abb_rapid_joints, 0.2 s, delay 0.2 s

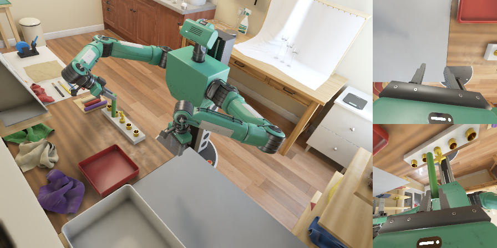R joints 107 20 -95 67 -33 112 -103, 566 -65 1035, -67 22 -71, -31 -95 0, 20. L joints 114 63 -95 113 106 -101 40, 503 333 973, 1 0 -100, -17 -99 0, 48. Torso joints 467. Base. Camera 1012 760 1727, -58 -46 -67, -71 69 14
T_ROB_R: MoveAbsJ [106.5,19.9,-94.5,66.8,-32.5,112.3,-103.1], vmax, fine, tool0;
T_ROB_R: g_MoveTo 20.3;
T_ROB_L: MoveAbsJ [114.5,63.3,-95.4,112.5,106.2,-100.5,40.5], vmax, fine, tool0;
T_ROB_L: g_MoveTo 48.1;
Set_torso [467.2];
Set_base [0.0,0.0,0.0];

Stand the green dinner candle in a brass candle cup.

T_ROB_R: MoveAbsJ [104.4,19.0,-93.9,73.3,-27.8,105.7,-97.0], vmax, fine, tool0;
T_ROB_R: g_MoveTo 13.0;
T_ROB_L: MoveAbsJ [114.4,63.3,-95.4,112.6,106.2,-100.4,40.5], vmax, fine, tool0;
Set_torso [468.1];
Set_base [0.0,-0.1,0.0];
